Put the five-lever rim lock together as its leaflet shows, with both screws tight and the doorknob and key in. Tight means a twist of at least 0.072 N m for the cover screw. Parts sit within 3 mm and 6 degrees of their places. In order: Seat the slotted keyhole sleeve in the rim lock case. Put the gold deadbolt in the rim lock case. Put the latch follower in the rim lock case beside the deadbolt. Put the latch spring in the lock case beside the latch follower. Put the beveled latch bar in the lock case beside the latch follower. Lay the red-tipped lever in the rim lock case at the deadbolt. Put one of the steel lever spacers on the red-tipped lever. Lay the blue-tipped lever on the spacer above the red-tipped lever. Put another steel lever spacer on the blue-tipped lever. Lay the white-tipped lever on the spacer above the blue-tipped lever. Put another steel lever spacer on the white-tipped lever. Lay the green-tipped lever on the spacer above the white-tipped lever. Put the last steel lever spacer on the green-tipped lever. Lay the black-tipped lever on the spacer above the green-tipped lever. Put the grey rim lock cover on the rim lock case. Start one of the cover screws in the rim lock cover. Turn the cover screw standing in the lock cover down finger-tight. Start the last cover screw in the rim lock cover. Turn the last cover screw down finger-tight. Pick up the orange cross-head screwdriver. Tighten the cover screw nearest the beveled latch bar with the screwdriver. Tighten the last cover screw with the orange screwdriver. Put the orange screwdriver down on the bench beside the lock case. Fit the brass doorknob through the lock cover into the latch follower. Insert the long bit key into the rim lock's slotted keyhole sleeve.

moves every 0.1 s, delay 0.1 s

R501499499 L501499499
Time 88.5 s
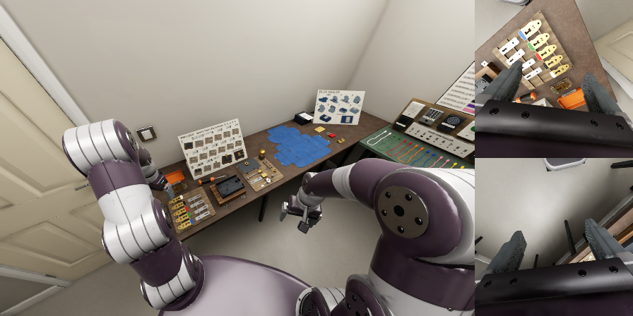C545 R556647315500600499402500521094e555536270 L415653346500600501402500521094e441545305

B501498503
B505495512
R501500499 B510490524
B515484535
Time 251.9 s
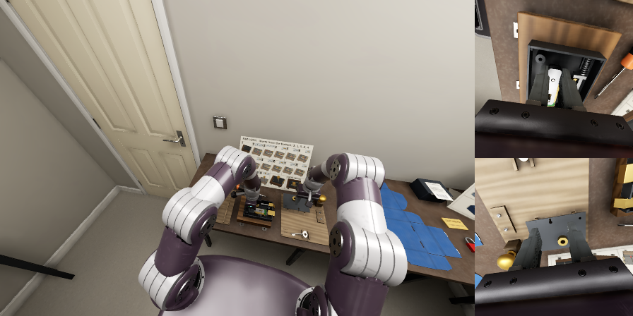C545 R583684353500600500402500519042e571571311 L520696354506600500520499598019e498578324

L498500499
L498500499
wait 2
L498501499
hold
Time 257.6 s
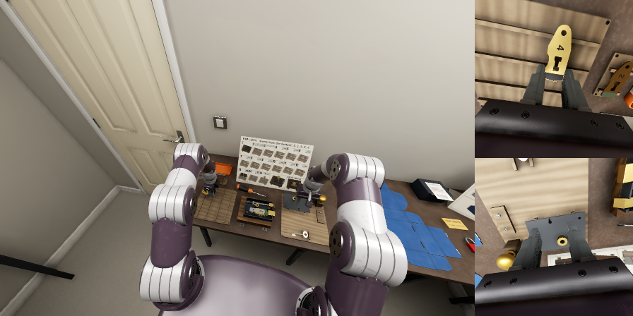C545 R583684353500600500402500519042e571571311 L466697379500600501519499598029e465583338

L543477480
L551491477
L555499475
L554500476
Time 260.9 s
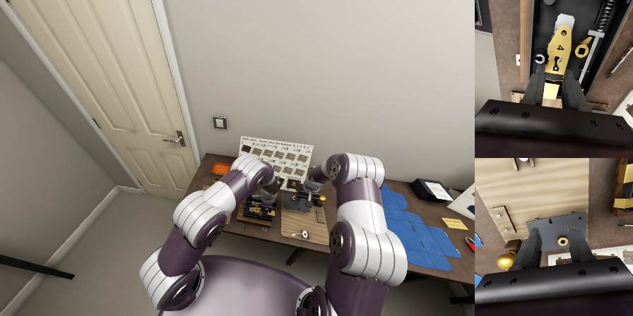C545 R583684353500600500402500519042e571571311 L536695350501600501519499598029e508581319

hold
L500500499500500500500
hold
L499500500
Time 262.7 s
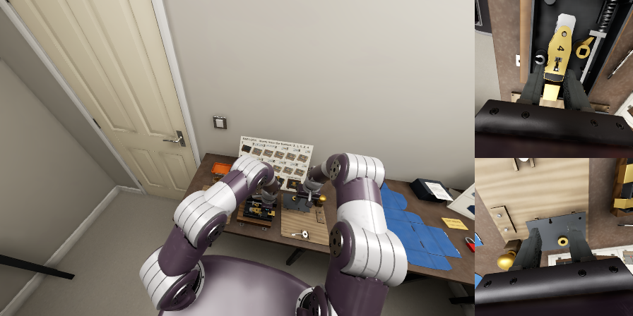C545 R583684353500600500402500519042e571571311 L536696350500600500519499598034e508582319

hold
R500502507 L499489499
R500506517 L494478499500498500500
R500513528 L477475500500490500500
R501519536 L458478501500481500500
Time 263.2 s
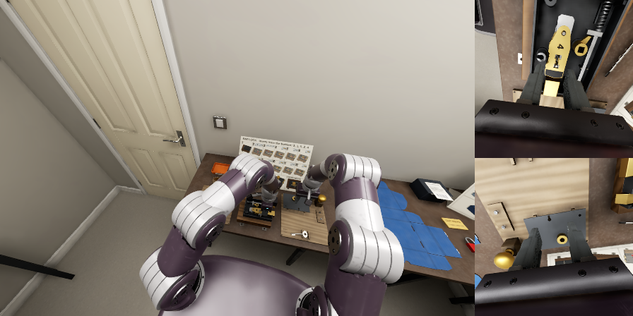C545 R583686359500600500402500519042e571577315 L534690350501600501516499599034e504575318

R500523534 L447484501500476500500
R500525525 L442488501500474500500
R500521514 L441490500500473501500
R500515505 L441491499499473501512
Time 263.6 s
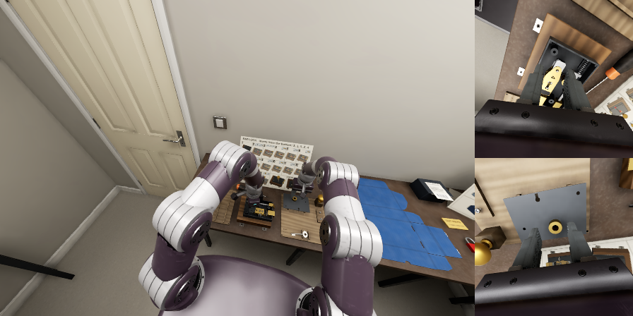C545 R584695370500600499402500519042e571589321 L515684350501600501486499599034e494568318

R499507501 L441491499499473501500
L441491500500473501500
L441491501500473501500
R500499499 L442492501500473501500
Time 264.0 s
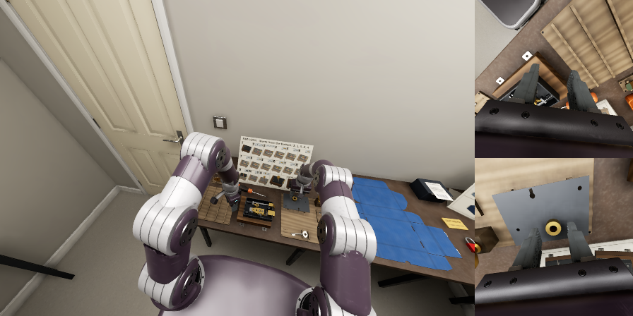C545 R584700372500600500402500519042e571594322 L487680351501600501444500583046e475560319

L444492500500474501500
L449492500500477501500
L461493500500482501500
L475496499499488501500
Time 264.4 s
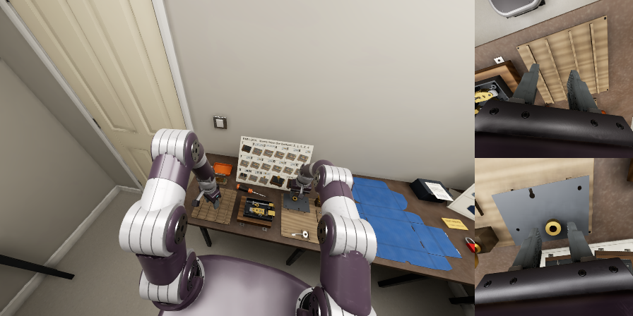C545 R584700372500600500402500519042e572594322 L465677351501600501418500558046e462557317

L488498500
hold
hold
hold
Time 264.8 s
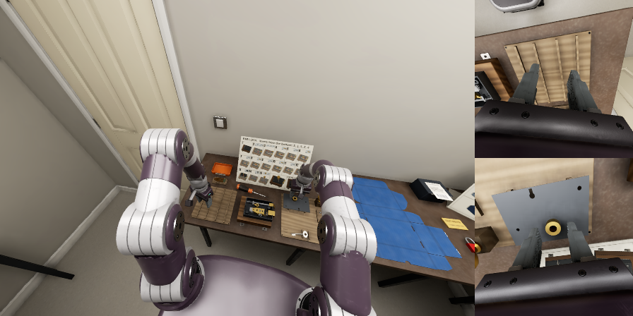C545 R584700372500600500402500519042e572594322 L460676351501600501414500552046e461557317

hold
hold
L500499498
L501499498
hold
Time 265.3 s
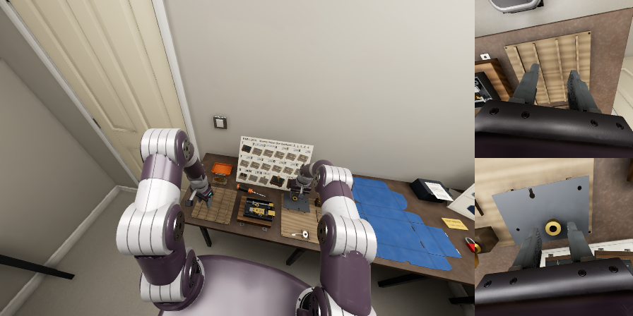C545 R584700372500600500402500519042e572594322 L460676351501600501414500552046e461557317

hold
hold
R500506499
R501512499500501500500
R501514499
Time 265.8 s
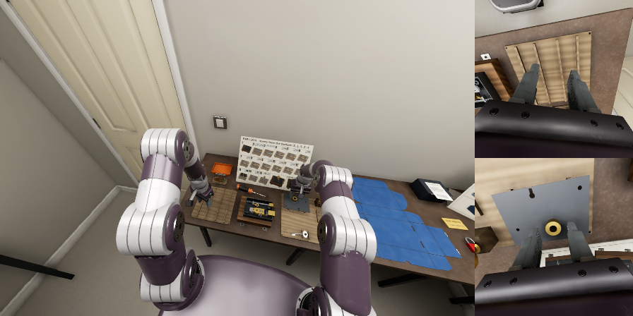C545 R584702372500600500402500519042e572596323 L460676351501600501414500552046e461557317

R501511499
R500506499
hold
hold
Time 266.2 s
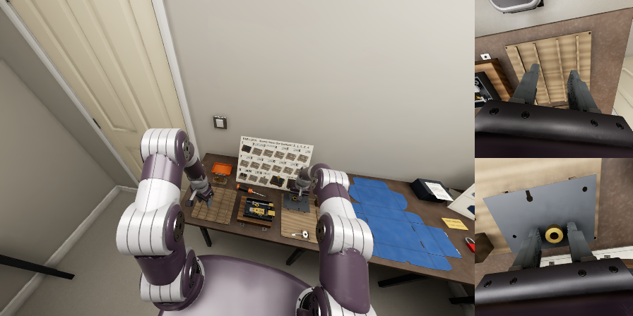C545 R585706372500600500402500520042e572599323 L460676351500600501414500552046e461557317

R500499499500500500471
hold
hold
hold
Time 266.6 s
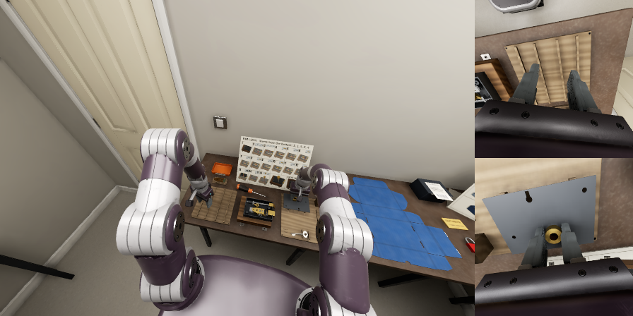C545 R585706372500600500402500520025e572599323 L460676351501600501414500552046e461557317

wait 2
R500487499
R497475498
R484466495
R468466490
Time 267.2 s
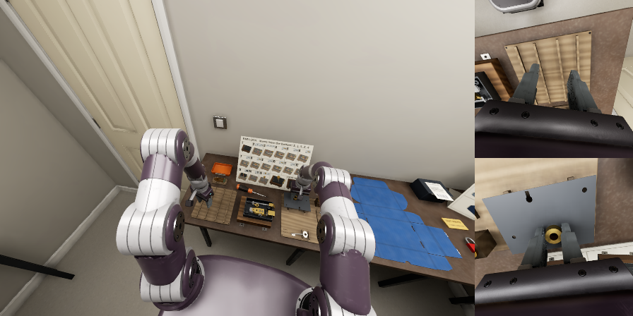C545 R584701372500600500402500520026e571594322 L460676351500600501414500552046e461557317

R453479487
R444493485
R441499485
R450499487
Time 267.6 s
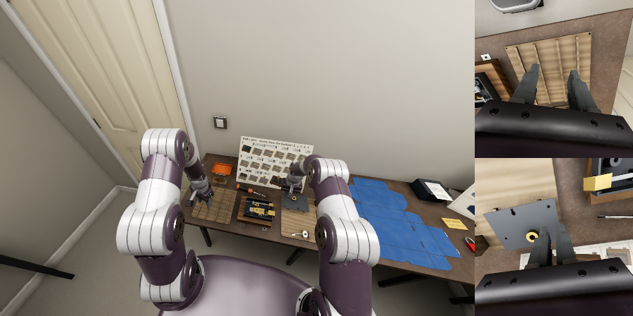C545 R563692367501600500402501520013e557582320 L461676351500600501414500552046e461557318

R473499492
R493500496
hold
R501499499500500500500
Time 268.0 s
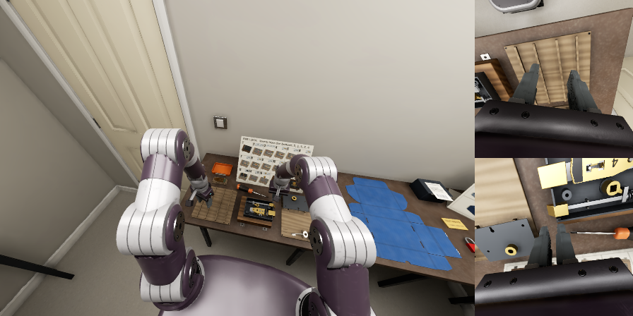C545 R553692364501600500402501520013e553581319 L461676351501600501414500552046e461557317

R508499501
R519498504500499500500
R535498508
R551499512500498500529
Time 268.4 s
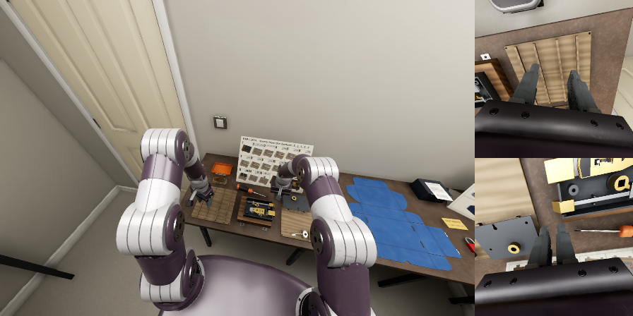C545 R559692366501600500402501519013e558582320 L461676351501600501414500552046e461557317

R556504513
R552511512501498500500
R537516508
R519518504
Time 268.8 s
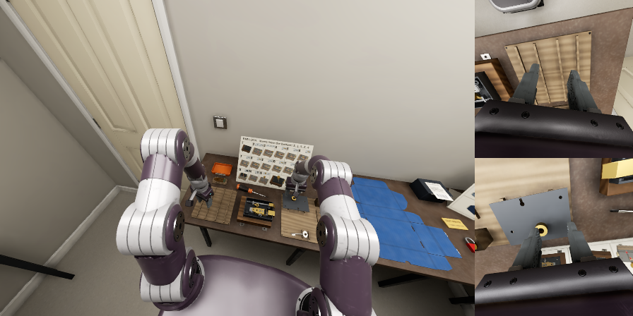C545 R580695371499600500401499517042e570590322 L460676351501600501414500552046e461557317

R506514501
hold
R500500499
R500499499500500500500
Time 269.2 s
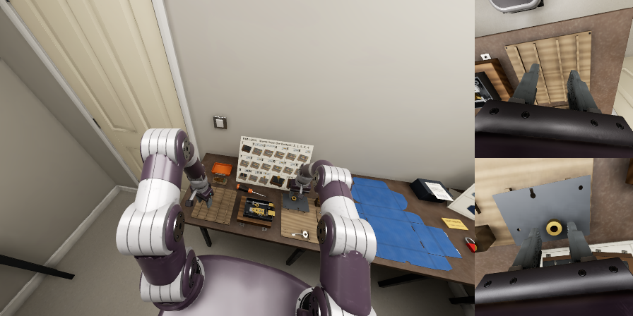C545 R584700372500600500401500516042e571594322 L460676351501600501414500552046e461557317

hold
hold
R500503499
R500509499
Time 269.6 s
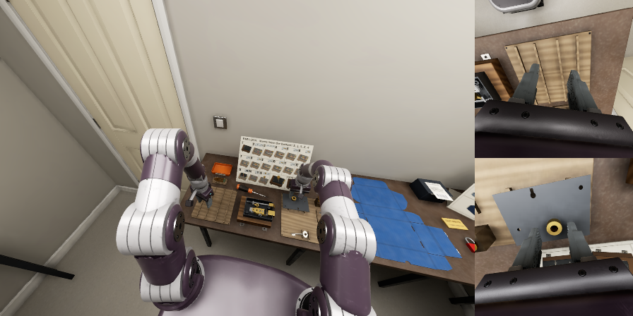C545 R584700372500600500401500516042e571595323 L460676351500600501414500552046e461557317

R500513499
R500512499
R500508499
R500503499
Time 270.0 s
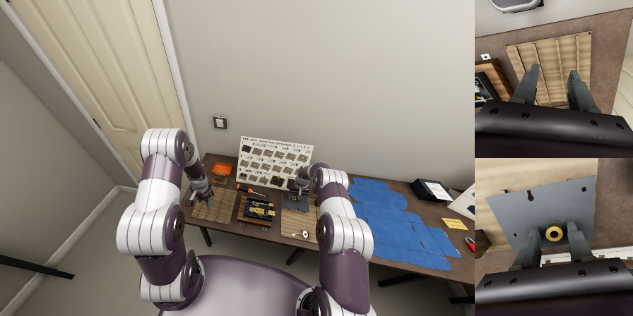C545 R584705372500600500401500516042e571598323 L460676351501600501414500552046e461557317

hold
R500499499500500500471
hold
hold
